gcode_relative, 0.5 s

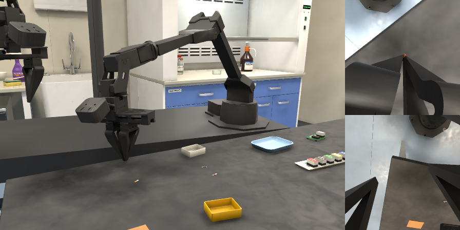R 307 -201 156, 3 0 -100, -59 81 -2, 66. L 343 11 22, 6 3 -100, 66 75 6, 2. Camera 928 -68 259, -92 30 -24, 31 95 0

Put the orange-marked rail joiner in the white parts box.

T2 G91 G1 X-8.5 Y81.8 Z39.9 A-0.3 B-0.1 C-4.8 S0.4
